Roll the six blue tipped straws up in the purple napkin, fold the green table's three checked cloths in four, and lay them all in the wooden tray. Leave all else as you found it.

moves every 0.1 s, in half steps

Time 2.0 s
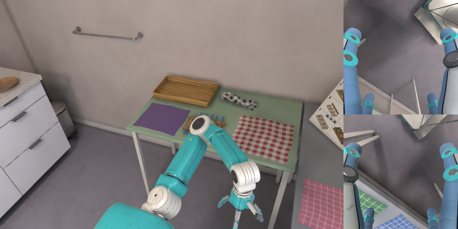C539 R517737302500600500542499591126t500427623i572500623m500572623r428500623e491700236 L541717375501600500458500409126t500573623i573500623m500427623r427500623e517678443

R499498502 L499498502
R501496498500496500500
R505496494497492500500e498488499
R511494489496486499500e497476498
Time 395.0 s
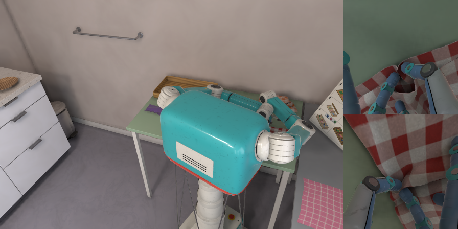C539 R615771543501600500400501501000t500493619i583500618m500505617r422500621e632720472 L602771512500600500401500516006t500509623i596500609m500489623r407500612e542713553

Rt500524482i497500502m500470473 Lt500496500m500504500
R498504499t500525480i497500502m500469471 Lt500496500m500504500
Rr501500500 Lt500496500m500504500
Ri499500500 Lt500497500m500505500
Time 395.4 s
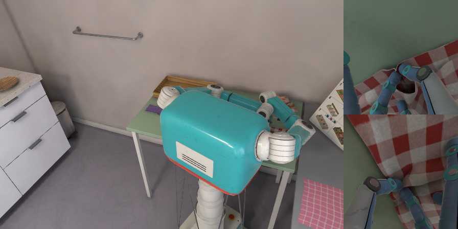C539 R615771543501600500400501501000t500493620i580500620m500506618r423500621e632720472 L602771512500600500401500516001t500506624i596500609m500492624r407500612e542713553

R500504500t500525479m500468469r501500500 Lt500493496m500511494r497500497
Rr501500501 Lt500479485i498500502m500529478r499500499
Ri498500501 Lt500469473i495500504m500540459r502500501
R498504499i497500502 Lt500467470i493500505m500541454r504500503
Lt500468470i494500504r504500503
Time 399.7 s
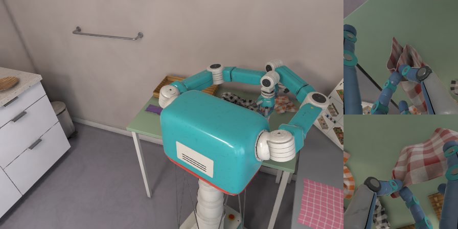C539 R616724543500600500400500507000t500493620i576500622m500506618r425500622e640685476 L602725513500600500402500519000t500505623i578500621m500494623r419500620e546683557

hold
hold
L498498499501502498500
hold
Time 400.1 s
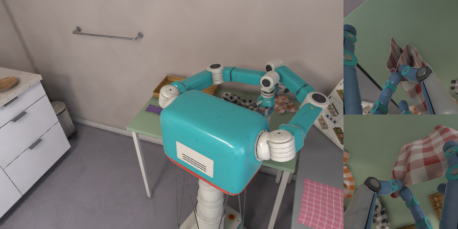C539 R616724543500600500400500507000t500493620i576500622m500506618r425500622e640685476 L602725513500600500402500520000t500505623i578500621m500494623r419500620e546683557

L498496499500500500500
hold
hold
L500498497
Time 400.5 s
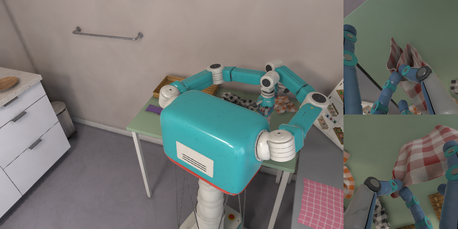C539 R616724543500600500400500506000t500493620i576500622m500506618r425500622e640685476 L602725513500600500402500519000t500505623i578500621m500494623r419500620e546683557

hold
hold
hold
hold
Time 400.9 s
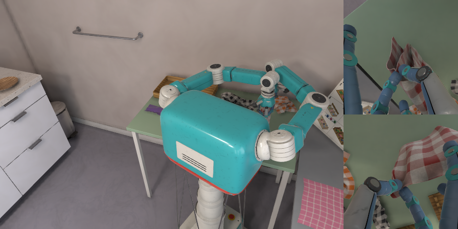C539 R616724543500600500400500506000t500493620i576500622m500506618r425500622e640685476 L602725513500600500402500519000t500505623i578500621m500494623r419500620e546683557

hold
hold
hold
R501496498502506501500 L496498502500504500500
R502496497502510501500 L493498502501508498500
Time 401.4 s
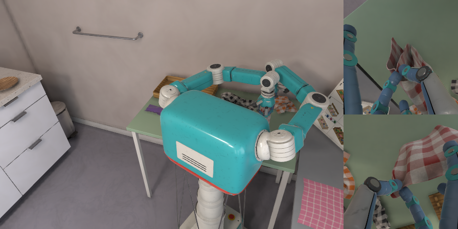C539 R616724543500600500400500508000t500493620i576500622m500506618r425500622e640685475 L602725514500600500402500521000t500505623i578500621m500494623r419500620e545683557

R502496497501512498500 L491496505501512498500
R504496498501516498500 L488496506503516500500
R505498496503520500500 L485496509503520500500
R505498496503522500500 L485498509501522498500
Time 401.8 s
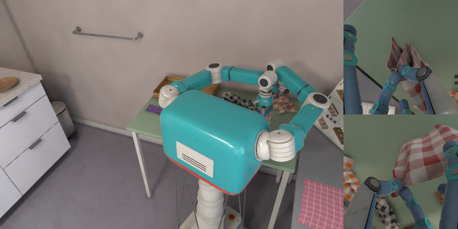C539 R617724542500600501402500520000t500493620i576500622m500505618r425500622e641685475 L600725515501600502405500532000t500505623i578500621m500494623r419500620e544683560

R507496498503524500500 L485498509501522498500
R505496496503524500500t500525478 L484496511503522500500
R506498495503524500500 L486496512502522501500
R505498494501522498500 L487498513502522501500
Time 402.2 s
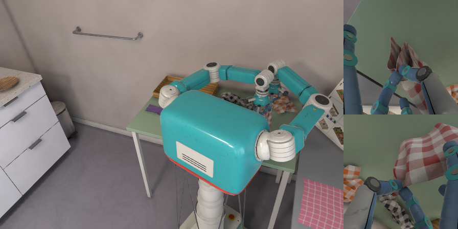C539 R619724542501600503407500538000t500493620i576500622m500505618r425500622e642686473 L597725518502600502412500548000t500505623i578500621m500494623r419500620e541683563

R504496495501522498500 L487498513503522500500
R504496495503522500500 L487496513503522500500
R504496495503524500500 L487496513503522500500
R505498494502524501500 L487498513503522500500
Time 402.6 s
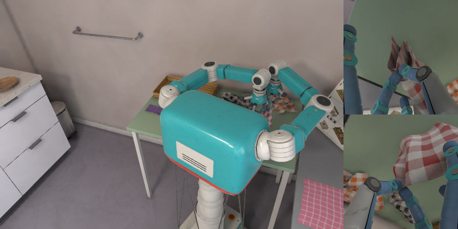C539 R620724541502600504415499553000t500493620i576500622m500505618r425500622e643686472 L594725521502600504421499562000t500505623i578500621m500494622r419500620e539683566

R502498494502522501500m500469469 L487498513503522500500
R502496494503522500500 L489498514502522501500
R498500493503522500500 L491498515502522501500m500540456
R498502493502522501500 L489498517503522500500e483484515
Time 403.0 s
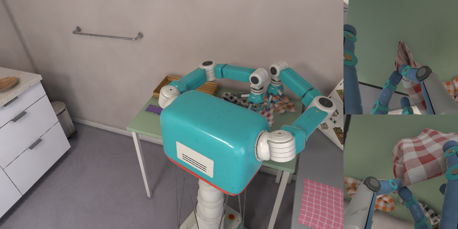C539 R621724540502600506426497567000t500493620i576500622m500504618r425500622e645687470 L592725525502600505433498574000t500505623i578500621m500494622r419500620e536683568

R501500493500522500500 L489498514503522500500e485470513
R502498491501522498500e505496494 L490496513502522501500e485478513
R499500492503524500500 L491496515502522501500
R499500494502524501500 L491496518503522500500
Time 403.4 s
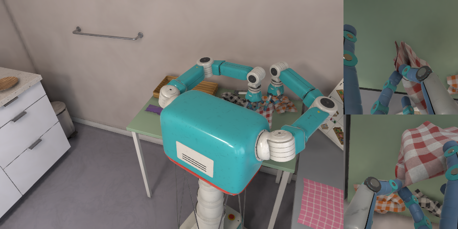C539 R621724539503600507439496579000t500493620i576500622m500503617r425500622e646687469 L590724529503600506447496584000t500505623i578500621m500494622r419500620e533679571

R499500492502522501500 L492498517503522500500
R499494492503522500500 L493498515503522500500
R499496492503522500500 L493498515502522501500
R499498492504522501500 L493496515502522501500
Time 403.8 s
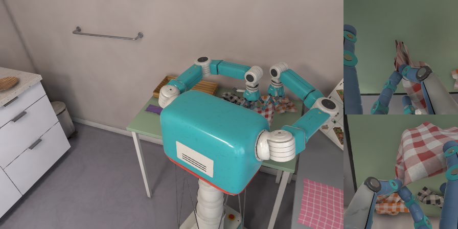C539 R621724537504600508452495587000t500493620i576500622m500503617r425500622e647687468 L589725532504600507460495591000t500505623i578500621m500494622r419500620e530679573

R497496490504524501500m500471470 L495496516504522501500
R495496491503524502500 L495498516504522501500
R495496491503522502500 L495498516503522500500
R496498492502522501500 L497496518502522501500
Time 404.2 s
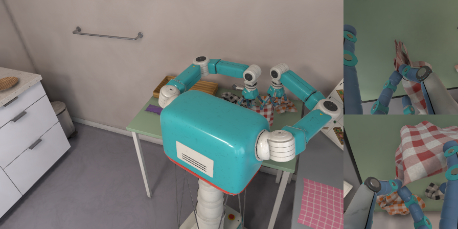C539 R621724536504599510468492594000t500493620i576500622m500503617r425500622e648689466 L588725536504600509476493597000t500505623i578500621m500494622r419500620e528679575

R496498492502522501500 L498496516503522502500
R495496491503524500500 L496498515504522501500
R495496491504524501500e507490491 L496498515503522500500
R493498492503522502500e509480489 L498498516502522501500
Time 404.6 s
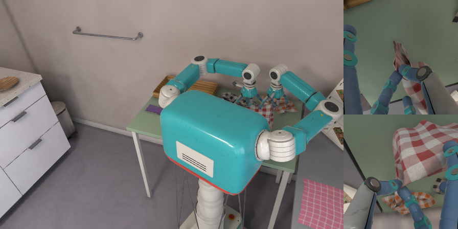C539 R620724534505599511487490599000t500493620i576500622m500503617r425500622e649688465 L588725540505599510495490599000t500506623i578500621m500494622r419500620e526679576

R493496492503522502500e506486492 L499498517503522502500
R492496491503522502500e504498495 L501498516504522501500
R493498492502520501500e504502495 L499496514504520501500
R493498492502518501500 L497496513502518501500
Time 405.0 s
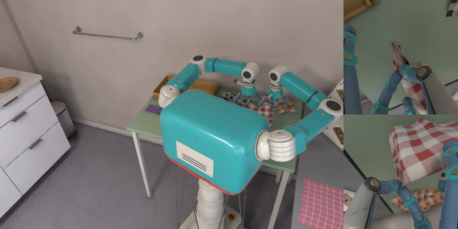C539 R619724533506599512504488599000t500493620i576500622m500503617r425500622e650686464 L588725544506599512512488599000t500506623i578500621m500495622r419500620e525679577

R494496495502516501500 L498496509502514501500
R495496496502512501500 L499498507502510501500
hold
hold
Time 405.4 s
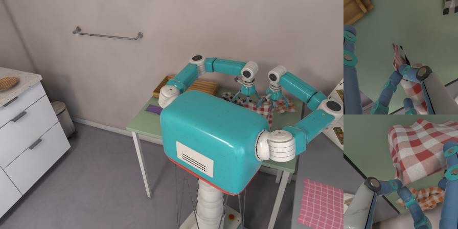C539 R618724532506599513512487598000t500493620i576500622m500503617r425500622e650687464 L588725546506599512519487597000t500506623i578500621m500495622r419500620e524679578

hold
hold
hold
hold
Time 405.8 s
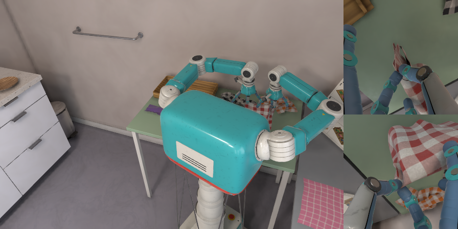C539 R618724532506599513512487598000t500493620i576500622m500503617r425500622e650687464 L588725546506599512519487597000t500506623i578500621m500495622r419500620e524679578

hold
R495498491 L495496491
R492498481498500499500 L492496481
R488498473497500500500 L488498473497500500500
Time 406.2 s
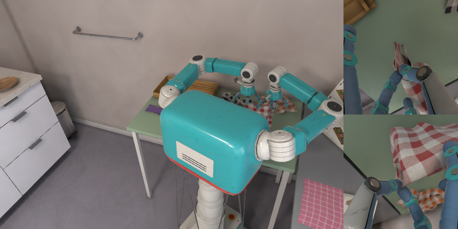C539 R617724530506599512512488598000t500493620i576500622m500503617r425500622e650687463 L587725543506599512519487597000t500506623i578500621m500495622r418500620e524679578

R484498468496500502500 L484498465496500502500
R482498461495502504500e512492481 L481500460495500504500
R481498455495502504500e513478480 L480498457493500502500
R478498453493500502500e512484481 L480498454493500502500
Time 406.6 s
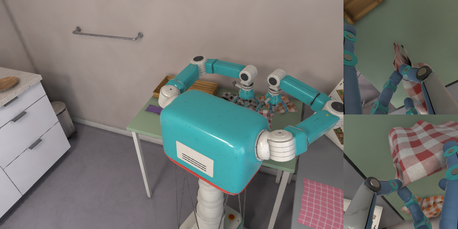C539 R613725521504600508513491599000t500493620i576500622m500503617r425500622e653685459 L583725535504600507519492598000t500506623i578500621m500495622r418500620e525679577

R479500456493500502500 L479500456495500504500
R479500456495500504500 L479498456495500504500
R479500456495500504500 L480500454495500504500
R479498456493502502500 L480500454496500502500
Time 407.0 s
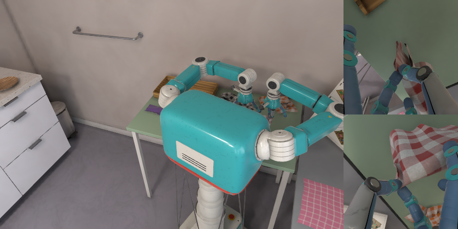C539 R608725511502600504513496599000t500493620i576500622m500503617r425500622e654685456 L579726525501600504519496598000t500506623i578500621m500495622r418500620e528680575

R480498454493502502500e508488486 L477500454494500501500
R481502455493500502500e508474483 L479502456493500502500e509500495
R480506457495500504500e507484485 L480506457495500504500e512500491
R481512460495500504500 L481512460496500502500e512508491
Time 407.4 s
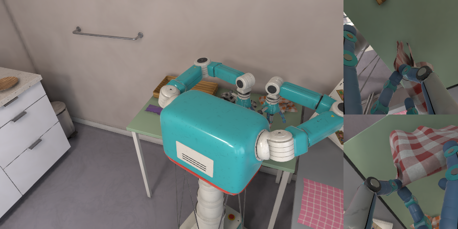C539 R604727502500600500514500599000t500493620i576500622m500503617r425500622e656682453 L574727516500600500519500598000t500506623i578500621m500495622r418500619e530681573

R481520463495500504500 L483520464495500504500e512522491
R487522475493500502500 L490522474493500502500
R496524489493500502500 L496524489493500502500
R504524511492500504500 L504524511492500504500
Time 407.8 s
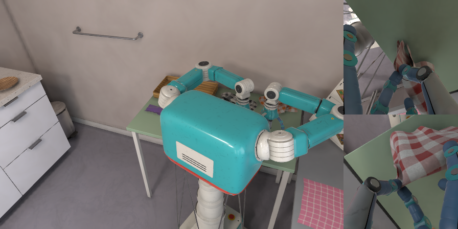C539 R602732498498600495513505599000t500493620i576500622m500503617r425500622e656685451 L572733511498600495519506598000t500506623i578500621m500495622r418500619e531686573

R514522528492500504500 L512522530492500504500
R516520538492500504500 L515518539490500503500
R517516541492500504500m500471471 L517514541490500503500
R517514541493500502500 L518514539493500502500
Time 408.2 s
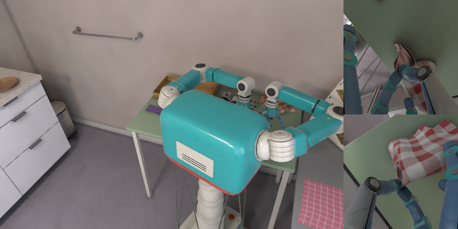C539 R605736505495599489513512598000t500493620i576500622m500503617r425500622e655689455 L575737519495599489519512597000t500506623i578500621m500495622r418500619e527690576

R518516539493500502500 L518516539493500502500
R517520536492500504500 L516520538492500504500
R516522535492500504500 L516524535492500504500
R514526534492500504500 L514526534492500504500
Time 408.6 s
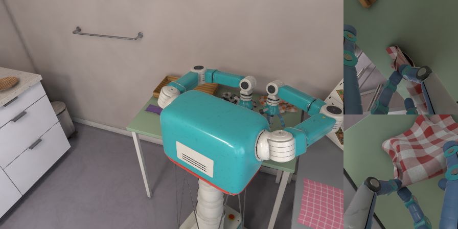C539 R609741513492598483513518598000t500493620i576500622m500502617r425500622e651691460 L579742527492598483518519597000t500506623i578500621m500495622r418500619e524694577

R513526533492500504500 L514526534493500502500
R514528531493500502500 L516528532492500501500
R514530531492500501500 L514528531490500503500
R514530531490500503500 L514530531492500504500
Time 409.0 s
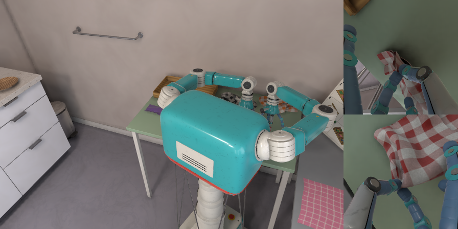C539 R613748521489597476512525596000t500493620i576500622m500502617r425500622e647695466 L583748534489596476518526595000t500506623i578500621m500495622r417500619e522699577

R514530531492500504500 L514530531492500504500
R512532527492500504500 L512532527492500504500
R510534526492500504500 L510536526490500503500
R509536525492500504500 L510538523490500503500
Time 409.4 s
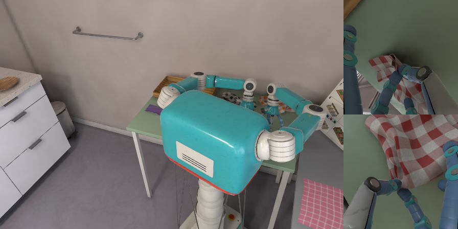C539 R616757528485594469511533594000t500493620i576500622m500502617r425500622e641699473 L586757542486594468517534593000t500505623i578500621m500494622r417500619e523703576

R508538522492500504500 L508538522492500504500
R508536516493500502500 L508536519492500504500
R507532513493500502500 L506532515493500502500
R506524512494500501500 L504524511496500502500
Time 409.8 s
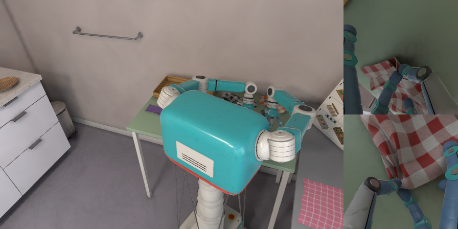C539 R618765531483591463510539591000t500493620i576500622m500502617r425500622e633703479 L588765545483591463516540590000t500505623i578500621m500494622r417500619e525708573

R503516510497500500500 L504516508497500500500
L502508504
R500500500500500500500 L500500500500500500500
hold
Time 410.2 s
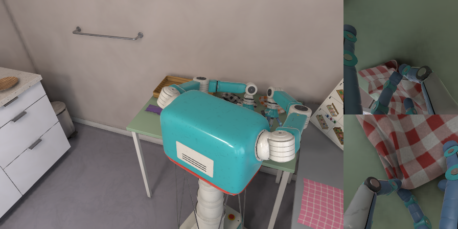C539 R618767532482591462510540591000t500493620i576500622m500502617r425500622e629704481 L588767546483591462516541590000t500505623i578500621m500494622r417500619e526709572

hold
Rt500525478m500472472 Lt500468471m500539457
Rt500517486i505500498m500480483r495500498 Lt500478481i504500497m500530472r496500497
Rt500500497i512500494m500501499r488500494 Lt500499495i512500492m500506493r494500496
Rt500487502i515500491m500518506r485500491 Lt500515499i513500492m500486500r489500492
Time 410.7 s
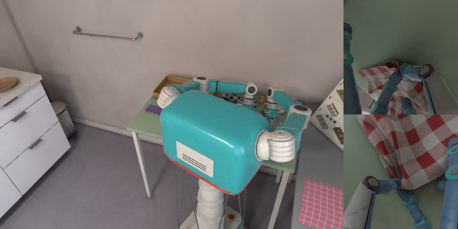C539 R618767532482591462510540591000t500491620i581500619m500502617r419500620e629704481 L588767546483591462516541590000t500507622i582500618m500494621r416500618e526709572

Rt500485503m500522507r488500492 L498498499t500517501i513500491m500482502
Rt500486503m500520506r491500493 Lt500516502i508500493m500481503r494500496
Rt500494501i503500497m500509502r493500494 Lt500506501m500491502r497500497
Rt500499500i503500497m500502500 Li503500498r496500496
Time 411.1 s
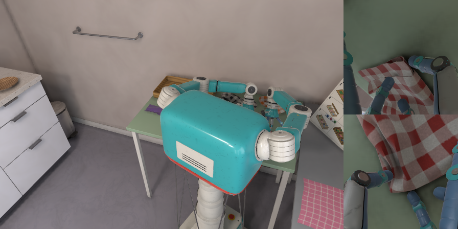C539 R618767532482591462510540591033t500476623i590500614m500523623r406500610e629704481 L588767546483591462516541590033t500524623i593500611m500477623r407500611e526709572

Ri504500497 Lt500499500i502500498
Ri504500497 Lt500499500i503500497
Lr499500499
Ri503500497 Li501500499
Ri503500497
Ri503500497
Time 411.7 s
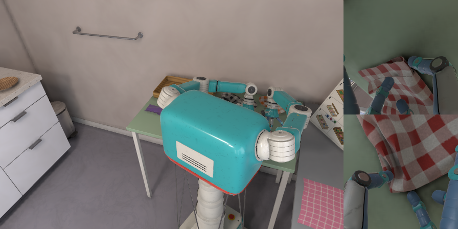C539 R618767532482591462510540591032t500477623i593500612m500523623r404500608e629704481 L588767546483591462516541590032t500523623i596500608m500477623r404500608e526709572

Ri502500498
R499496502 L500496500
R503496510 L504496508
R508494519i502500498 L508494519
R512490527i502500498 L511490529
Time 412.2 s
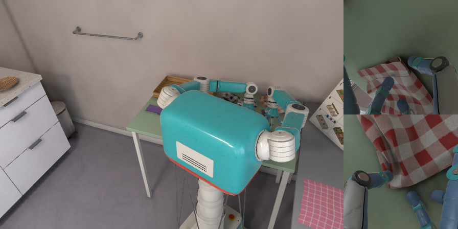C539 R619766535482591462510540591032t500477623i591500613m500523623r404500608e626703484 L589767548482591462516541590032t500523623i596500608m500477623r404500608e527709571

R516486532504500498500 L513486533503500500500
R515472519511498496500 L510474523511500496500e502474507
R515460504518494493500i504500497 L503462510516500492500e491468518
R516456495521494493500 L500456500519500492500
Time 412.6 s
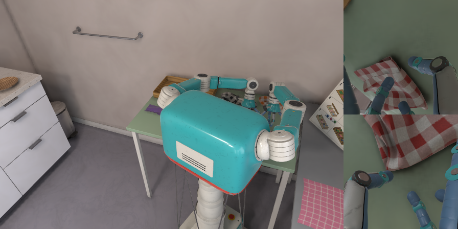C539 R622762539485593467509535593032t500477623i590500614m500523623r404500608e627700484 L591763554484593467516536592032t500523623i596500608m500477623r404500608e527704573

R512456491519492495500i504500496 L497458498519500492500
R511462486516488495500i503500497e555476462 L493466492518500493500
R516470479514484495500i503500497e548476464 L491474485515502494500
R520474475512482497500i502500498 L489478481515504494500
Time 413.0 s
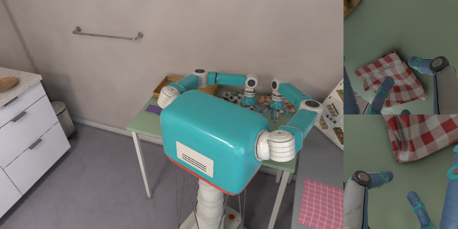C539 R626754537492598480501520598032t500477623i592500612m500523623r404500608e639694476 L591755553491598481519521596032t500523623i596500608m500477623r404500608e525699576

R520474475511482499500i502500498 L489478481515502494500
R518474473510482497500 L490478480513502493500
R518474473511482496500 L488478480513502493500
R517472475512482497500 L488480480515502494500
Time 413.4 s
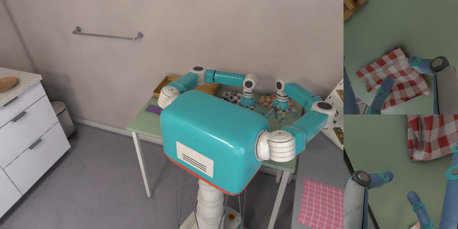C539 R631749532497599488488512599032t500477623i590500614m500523623r404500608e647691467 L589751549496600492521509597032t500523623i596500608m500477623r404500608e522696578

R520472475512480497500 L488480480515504494500
R520474475511480496500 L488478480514504495500
R518474473510482497500 L489478481514502495500
R518474473511482499500 L490478480513502493500
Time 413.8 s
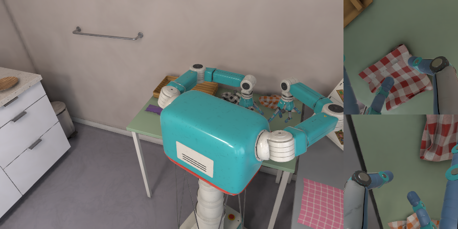C539 R635743526501600497474504596032t500477623i590500614m500523623r404500608e653688458 L586747545501600503524497597032t500523623i596500608m500477623r404500608e522692579

R520476475512482497500 L489480479513502493500
R517476478511482496500 L489480481514502495500
R514478478510484497500 L491482485512502497500
R511482483507488498500 L493486487508502496500
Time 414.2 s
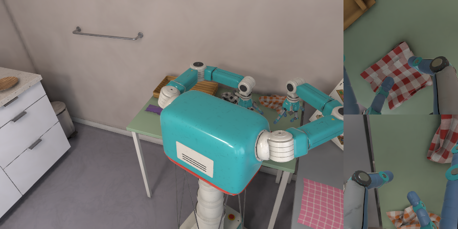C539 R639739522503600505463497593032t500477623i590500614m500523623r404500608e658686449 L585743542505599512525487596032t500523623i596500608m500477623r404500608e523689578

R509486489504492498500 L493490489505502496500
R504492495503496500500
L498496499
hold
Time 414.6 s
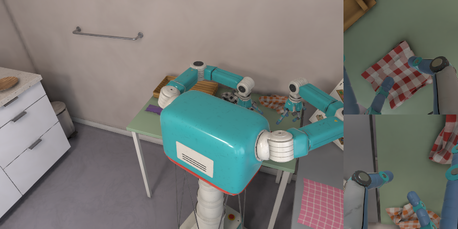C539 R640737520504600508458494590032t500477623i590500614m500523623r404500608e659685446 L584742541507599515525484595032t500523623i596500608m500477623r404500608e524688578

hold
L510504497499500502500t500499500m500501500
L519512495496500502500t500495498i499500501m500507497r501500501
L529518495492500504500t500499500i501500500m500501500r499500500
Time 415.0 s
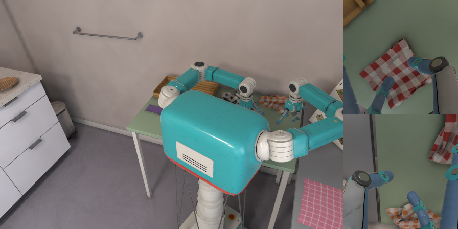C539 R640737520504600508458494590032t500477623i590500614m500523623r404500608e659685446 L586744540506599514525485596029t500521623i596500608m500479623r404500608e525689577

L539524495489500504500t500496499i499500501m500506498r501500501
L547528491486500505500t500501501i499500500m500498501r499500500
L552532492485500506500i500500499
L553534493485500506500i503500497
